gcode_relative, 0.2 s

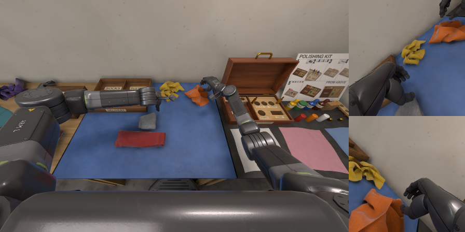R 701 -202 81, 51 28 -81, 72 37 58, 24, tips 15 29 124, 21 68 125, 4 68 125, -12 68 122, -28 70 109. L 515 93 95, 5 0 -100, -100 0 -5, 39, tips 15 -19 125, 21 -74 126, 4 -74 126, -13 -74 121, -27 -77 109. Base. Head 0 54. Camera 68 0 625, 58 0 -82, 0 -100 0

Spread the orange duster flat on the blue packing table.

T1 G91 G1 X-7.6 Y-2.9 Z3.4 A-1.2 B2.6 C-5.4 S17.7
T1 M100 (thumb) 0.4 2.8 -1.1
T1 M100 (index) 0.0 -1.6 0.2
T1 M100 (middle) 0.0 -1.1 0.1
T2 G91 G1 X-0.4 Y-0.4 Z0.3 A0.0 B0.0 C0.0 S39.1
